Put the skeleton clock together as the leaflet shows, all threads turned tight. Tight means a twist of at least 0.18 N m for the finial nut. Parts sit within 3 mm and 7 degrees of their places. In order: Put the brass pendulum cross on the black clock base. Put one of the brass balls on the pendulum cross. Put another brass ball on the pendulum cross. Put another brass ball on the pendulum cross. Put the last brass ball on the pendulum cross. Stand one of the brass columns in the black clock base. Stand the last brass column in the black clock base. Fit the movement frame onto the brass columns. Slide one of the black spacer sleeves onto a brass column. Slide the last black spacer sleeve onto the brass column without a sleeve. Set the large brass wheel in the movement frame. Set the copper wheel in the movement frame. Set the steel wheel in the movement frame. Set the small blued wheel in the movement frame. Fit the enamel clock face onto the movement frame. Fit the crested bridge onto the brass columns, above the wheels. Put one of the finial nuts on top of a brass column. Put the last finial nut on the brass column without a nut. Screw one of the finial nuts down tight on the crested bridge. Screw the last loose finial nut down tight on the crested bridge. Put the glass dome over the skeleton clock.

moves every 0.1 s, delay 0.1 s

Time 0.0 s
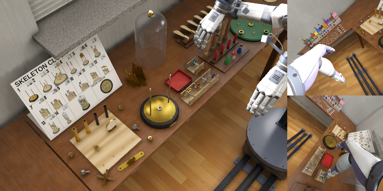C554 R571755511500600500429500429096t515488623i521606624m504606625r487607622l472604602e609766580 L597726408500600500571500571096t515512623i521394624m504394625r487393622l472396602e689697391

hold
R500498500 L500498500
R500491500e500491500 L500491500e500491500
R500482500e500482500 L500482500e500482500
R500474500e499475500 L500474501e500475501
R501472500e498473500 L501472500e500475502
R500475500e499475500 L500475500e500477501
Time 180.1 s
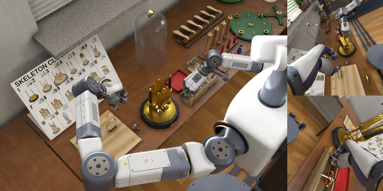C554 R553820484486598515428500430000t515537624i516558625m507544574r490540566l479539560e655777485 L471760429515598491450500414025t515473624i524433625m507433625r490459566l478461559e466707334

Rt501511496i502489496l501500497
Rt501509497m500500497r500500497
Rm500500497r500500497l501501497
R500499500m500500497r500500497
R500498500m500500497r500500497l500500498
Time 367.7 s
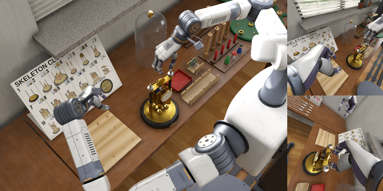C554 R519752468499600499412499452032t515523624i524570625m506570625r490540566l479539560e614712515 L460740418554582519534500406021t516478624i515428626m506457574r490460566l478461559e473735318

R512502510500482499500
R510508509501485499500
R506512505501491500500
R503514502500496500500
R500510500
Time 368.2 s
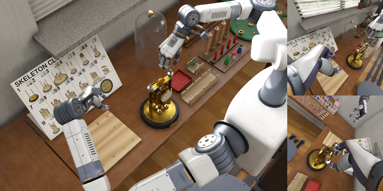C554 R525754473500600499428499430032t515523624i524570625m506570625r490540566l479539560e617716515 L460740418554582519534500406021t516478624i515428626m506457574r490460566l478461559e473735318

R500506500
R500503500
R500502500
hold
hold
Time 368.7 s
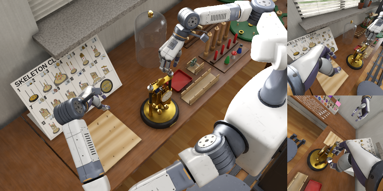C554 R525757473500600499429499430032t515523624i524570625m506570625r490540566l479539560e618718515 L460740418554582519534500406021t516478624i515428626m506457574r490460566l478461559e473735318

hold
R500508501501500500500
R501515502
R502519501
R501516501
R500514500e501503500
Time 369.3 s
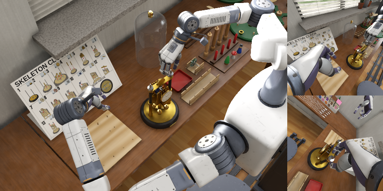C554 R525762473500600500429500429032t515523624i524570625m506570625r490540566l479539560e618720515 L460740418554582519534500406021t516478624i515428626m506457574r490460566l478461559e473735318

R500511501
R500506500
hold
hold
Rt500504500i500495500m500495500
hold
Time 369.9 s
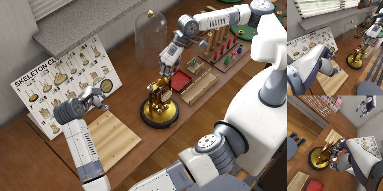C554 R525766473500600500429500430032t515523624i524570625m506570625r490540566l479539560e618721515 L460740418554582519534500406021t516478624i515428626m506457574r490460566l478461559e473735318

Rt500504500i500495500m500495500
Rt500504500i500494500m500495500
Ri500497500m500495500
Rt500503500i499500500m500501500
Rt500503499i499496499m500498499r500500499
Rt501510497i499492498m500494497r500500497l500500498
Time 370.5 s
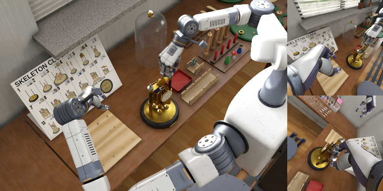C554 R525766473500600500429500430022t515528624i524565626m506565626r490540566l479539560e618721515 L460740418554582519534500406021t516478624i515428626m506457574r490460566l478461559e473735318

Rt501516495i498489496m499490496
Rt501516495i498489496r500500497l501500497
Rt501517495i498489497m499490497r500500497
Rm500491497r500500497l501501497
Rr500500497
Rr500500497l500500498
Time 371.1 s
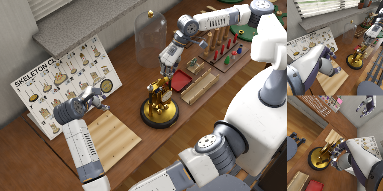C554 R525766473500600500429500430018t515530624i524563626m506563625r490540561l479540555e618722515 L460740418554582519534500406021t516478624i515428626m506457574r490460566l478461559e473735318

Rl500500498
R500500501500503500500r500501497l500500498
R500500501500518500500
R501500501500534500500l500501498
R501500500500544500500
R501500500500546501500r499501499e506494501 Le500499500
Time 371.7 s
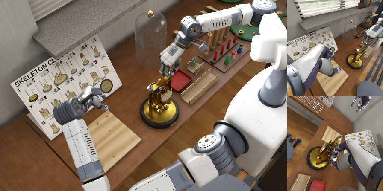C554 R525766473500600500416500446018t515530624i524563626m506563625r490541557l479540552e621720516 L460740418554582519534500406021t516478624i515428626m506457574r490460566l478461559e473735318

R500500500500546501500
R500501500500549501500
R500500500500552500500t502516495r500502499l500501500
R500500500500556500500
R499500500500559500500e450500490
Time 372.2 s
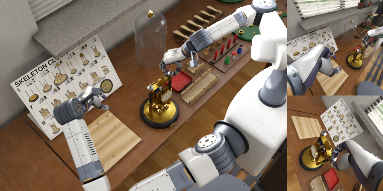C554 R525766473499600500403499523018t515530624i524563626m506563625r490542556l478541551e618719515 L460740418554582519534500406021t516478624i515428626m506457574r490460566l478461559e473735318

R500500500500561500500e441498483
R500500500500562500500e439483479 Le500501500
R499501500500561500500e443467475
R499500500501561499500e447454470
R500500500501561499500e455450467
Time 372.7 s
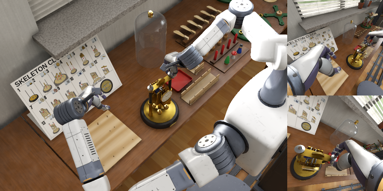C554 R525766473499600500468499595018t514529624i524562626m506563625r490543556l478542551e592713508 L460740418554582519534500406021t516478624i515428626m506457574r490460566l478461559e473735318

R500501500500561500500t504518495m500492497e462454465
R500500501500549500500t502509498i499495499m500496499e475463472
R500500501500526500500t499500500i500499500m500499500e487475482
R500499501499496500500t500498500i500502500m500502500e500478492
R500498501499467500500t500496500i500504500m500504500e514479503
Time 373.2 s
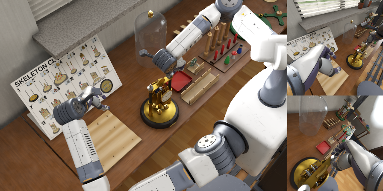C554 R525766473500600502549498587020t514528624i524563626m506563626r490543556l478542551e576694494 L460740418554582519534500406021t516478624i515428626m506457574r490460566l478461559e473735318

R501498500500448500500t501497500i500505500m500504500
R501498500500440500500
R501499500500439500500i500504500m500502500r500499502l500499501
R500499500500439500500t501500500i500502500r500498504l501498503
R501500500500439499500r500496505l501498506
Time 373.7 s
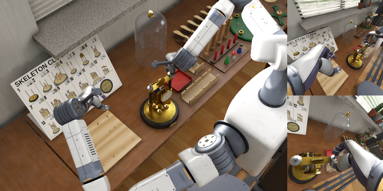C554 R525765473499600501474499596029t514524624i524568626m506568626r490543556l478542551e589687500 L460740418554582520534500406021t516478624i515428626m506457574r490460566l478461559e473735318

R500500500500439499500i500500499r500499506e557506525
R500500501500442500500r500500504
R500500501499447501500r500501503l500500502e544504512
R501500500499452500500r500500502l500500502
R500500501499457500500r500500502
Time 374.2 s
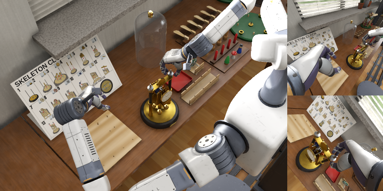C554 R525765473500600501405500531029t515525624i524569625m506569626r490541563l479540558e613689510 L460740418554582519534500406021t516478624i515428626m506457574r490460566l478461559e473735318

R499500501499463500500
R498499502500466500500
R499500501500466500500t500505500i500496500m500494499e503524507
R499501501500463500500r500499501e503546512
R500503500499461500500i500496500m500495500e497557511
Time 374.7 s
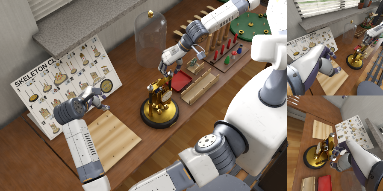C554 R525765473500600501405500468027t515526624i524568625m506567625r490541565l478540559e620692512 L460740418554582519534500406021t516478624i515428626m506457574r490460566l478461559e473735318

R501503501499464500500t500499500i500496500m500501500e492550506
R501502500500478500500t500500499i499500500m501500500
Rt501507498i499497499m500496498r500501499
Rt501514496i499494498m500492497r500500497l500500498
R501500500500500501500t501514496l501500497
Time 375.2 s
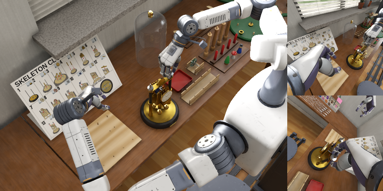C554 R525766473500600500429500430021t515529624i524565625m507565625r490540566l478540559e618710515 L460740418554582519534500406021t516478624i515428626m506457574r490460566l478461559e473736318

Rt501511498r500500497
Rr500500497l501501498
Rr500500497l500500498
R500500500500510499500r500500497l500500498
R500500500500525499500r500500497l500500498e510481500
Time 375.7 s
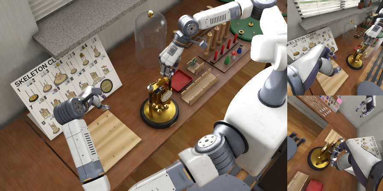C554 R525766473499600500429500430019t515530624i524565625m507564625r490540561l479540555e619710515 L460740418554582519534500406021t516478624i515428626m506457574r490460566l478461559e473736318

R501500500500536500500
R501500499500539501500r500501498l500501498
R501500499500539501500t501511497l500501498e503486498
R500500499500538500500t502513496i498494498m499492497r500501498e497504500
R500500500500540500500t503516495i498492498m499490497r499501499l500501499e490518501
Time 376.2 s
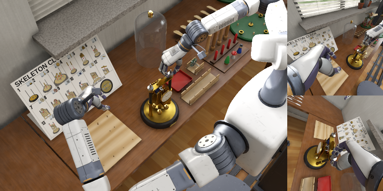C554 R525766473500600500403500476019t514531624i524565625m507564625r490541558l478541552e622701514 L460740418554582519534500406021t516478624i515428626m506457574r490460566l478461559e473735318

R500500500500545501500r499501499
R499500500500550501500r499501499
R499500500500555501500m500491496r500502499e457496491
R499500500500559501500
R498500500500561501500
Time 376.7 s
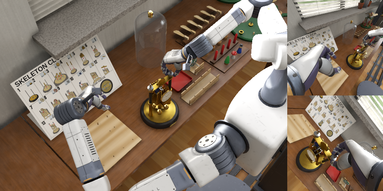C554 R526766473500600500413500550018t515531624i524565625m506563625r490542556l478542551e611706514 L460740418554582519534500406021t516478624i515428626m506457574r490460566l478461559e473735318

R498500500500561500500e442494476
R499500500500562499500e444473468
R499500501500561499500e450459462
R499500501501562500500e458466463
R499500501500558500500t501513496i499495498m500495498e467472466
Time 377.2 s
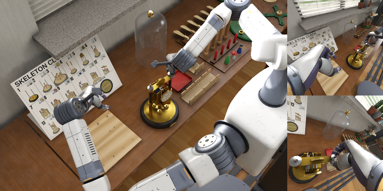C554 R525766473499600501498499600018t515530624i524564625m506563625r490543556l478542551e585698501 L460740418554582519534500406021t516478624i515428626m506457574r490460566l478461559e473735318

R499500501500538500500t501504499i500498499m500498499e480481477
R499499502499513500500t500499500i500501500m500501500
R500498501499481499500t501497500i500504500m500503500
R500497501499457499500t502497500i500504500m500503500e521486511
R501498500500443499500i500502500
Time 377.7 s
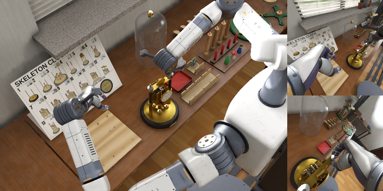C554 R525766473500600502541499591023t514527624i524565625m506565625r490543556l478542551e577689493 L460740418554582519534500406021t516478624i515428626m506457574r490460566l478461559e473735318

R501499500500439500500e539487521
R501500500500439500500
R501500500500440500500m500501500r500499502l500499501e551498526
R501501500500439499500t500499500i500501500r500498506l501498505
R500500500500440499500m500501500l500499504e556504523
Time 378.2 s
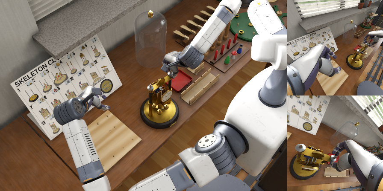C554 R525765473500600501446499584026t515526624i524567625m506567625r490543556l478542551e596685503 L460740418554582520534500406021t516478624i515428626m506457574r490460566l478461559e473735318

R500499501499444500500m500501500r500499503l501498504
R500499501499449500500r500500502l501498503e538498508
R500500501499455500500r500500502l501499503e525492502
R499500501499462500500r500500502
R498499501499467500500r500500502
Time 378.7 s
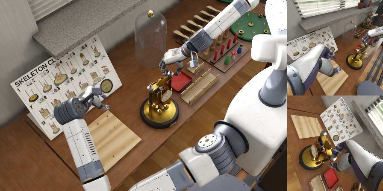C554 R526766473500600501400500508028t515525624i524568625m506569625r490541563l479539558e616685509 L460740418554582519534500406021t516478624i515428626m506457574r490460566l478461559e473735318

R498500501499470500500r500500502l500500501e508517508
R499501501500468500500t500504500i500497500m500495500r500499502l500500501e509539515
R500502501500465500500e506555517
R500502501500462500500i500497500m500495500e498559513
R500502501499467500500t500503501i500497501m500499500e495551508
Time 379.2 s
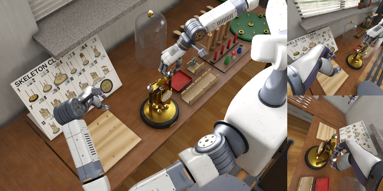C554 R525766473500600501411500455023t515528624i524566625m506565625r490540566l479539559e620696513 L460740418554582519534500406021t516478624i515428626m506457574r490460566l478461559e473735318

R500502500500480500500t500501500i500501500m500499499
R501501499500492500500t500508498i499497499m500496498r500500498l500500499
R501500499t501514495i499494497m500492497r500500497l501500497
Rt501517495i499492498m500491497r500500497
R500500500500501500500i499492498m500490497r500500497l501501497
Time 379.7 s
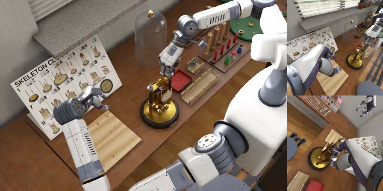C554 R525766473500600500429500430019t515530624i523565625m506564625r490540564l479539558e618709515 L460740418554582519534500406021t516478624i515428626m506457574r490460566l478461559e473735318

R500500499500512500500r500500497e504487499
R501500500501525500500t501512497i499494499m500493498r500500497l500500498
R501500500501535500500i499495499r500500497l500500498
R501500500500537501500l500500498
R501500499500538501500t502514496i499493498m499492497r500501497l500501498e503487498
